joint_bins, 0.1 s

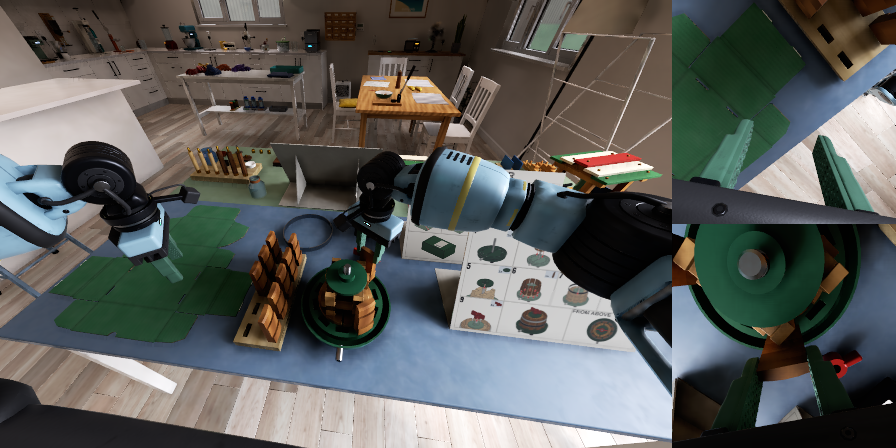R joints 114 12 -94 75 -87 86 -79, 546 -26 169, -3 1 -100, 61 80 -1, 39. L joints 112 73 -83 117 -88 94 -11, 423 367 221, 0 0 -100, -83 -56 0, 54. Torso joints 430. Base. Camera 184 10 586, 73 9 -67, 12 -99 0

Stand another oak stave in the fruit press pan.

127 128 128 128 127 127 128 61 128 128 128 128 128 128 128 125 128 128 128 128
